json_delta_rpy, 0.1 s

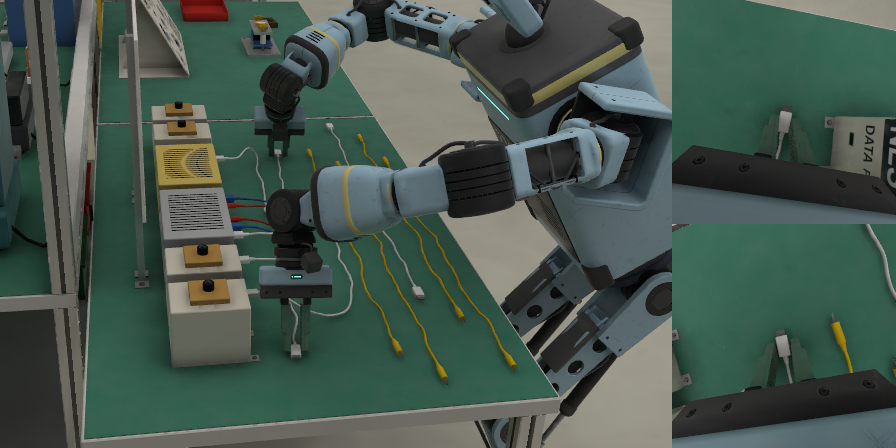R 502 -441 15, -5 -42 -91, -99 11 0, 20. L 589 343 15, 4 43 -90, 100 -9 0, 16. Base. Camera 815 1594 868, -20 -87 -45, -98 20 5

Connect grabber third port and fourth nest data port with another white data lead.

{"right": {"grip": 0.00}, "left": {"grip": 0.00}}
